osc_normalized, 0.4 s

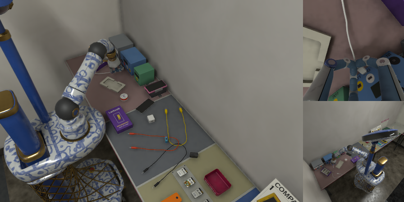R 507 452 33, 18 16 -97, 92 33 23, 0, tips 0 2 131, 8 8 131, -7 4 131. Base. Camera 18 -869 1180, 35 59 -73, 86 -51 0

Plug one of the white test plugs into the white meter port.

[0.028, 0.000, -0.008, 0.000, 0.000, 0.000, 0.76, 0.000, 0.000, 0.000, 0.000, 0.000, 0.000, 0.000, 0.000, 0.000, 0.000, 0.000, 0.000]
